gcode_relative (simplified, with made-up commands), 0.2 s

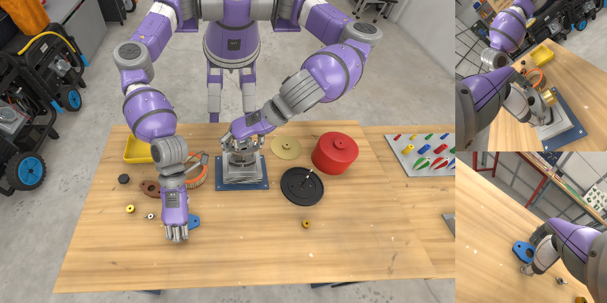R 733 -166 14, 0 0 -100, 100 1 0, 59, tips 15 11 124, 21 86 125, 4 85 125, -13 82 121. L 568 3 143, 0 0 -100, -1 100 0, 76, tips 16 -4 125, 23 -96 127, 6 -93 126, -10 -41 62. Base. Camera 939 -57 631, -59 2 -81, 3 100 1

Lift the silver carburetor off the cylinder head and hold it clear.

T1 G91 G1 X0.0 Y0.0 Z0.0 A0.0 B0.0 C0.0 S31.6
T1 M100 (thumb) 1.2 13.3 -2.1
T1 M100 (index) 0.0 -7.8 -1.0
T1 M100 (middle) 0.0 -4.1 -1.0
T2 G91 G1 X0.0 Y0.0 Z0.0 A0.0 B0.0 C0.0 S60.8
T2 M100 (index) 0.3 0.9 0.7
T2 M100 (middle) 0.0 1.5 0.0
T2 M100 (ring) 0.0 0.0 -1.7
